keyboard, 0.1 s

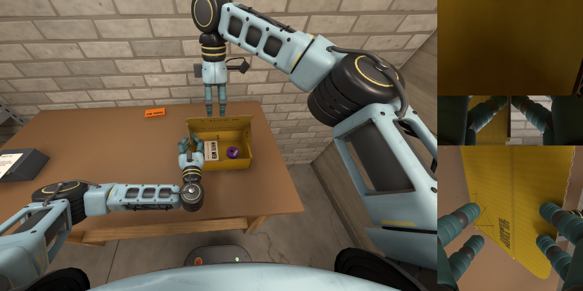R -10 281 381, 1 99 -13, 6 -13 -99, 55, tips 19 -36 131, 19 35 131, -19 36 131, -19 -36 131. L -103 420 363, -13 4 99, -99 4 -14, 0, tips 19 5 130, 19 -7 130, -19 -7 130, -19 6 130. Base. Head -3 51. Camera 1409, 0 78 63, 100 0 0

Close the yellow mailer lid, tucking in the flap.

R> f3 s3
